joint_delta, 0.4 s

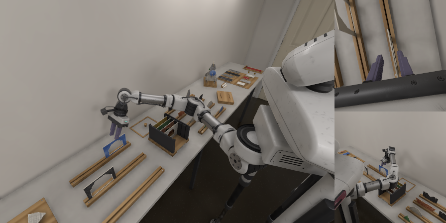R joints 55 88 -77 80 -78 82 -40, 852 -68 143, 18 40 -90, 91 -42 0, 32. Torso joints 635. Base. Camera 444 440 753, 19 -78 -60, -96 -26 3

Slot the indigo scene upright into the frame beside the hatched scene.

R491493493492491488497500 B500500500
